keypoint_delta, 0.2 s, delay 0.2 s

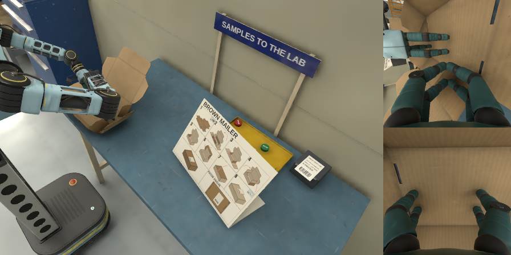R -398 942 939, 0 100 0, -73 0 68, 105, tips 19 -60 131, 19 61 131, -19 61 131, -19 -60 131. L -459 905 1060, 60 57 -56, -42 82 39, 0, tips 18 5 131, 19 -8 131, -19 -4 131, -19 8 131. Base. Camera 956, 4 73 68, 100 -6 0

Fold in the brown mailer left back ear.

R500509499490499510512500490t500504502i500496501m500498501r500503501 L457488523500501500500501500t500498499i500504498m500504498r500496498
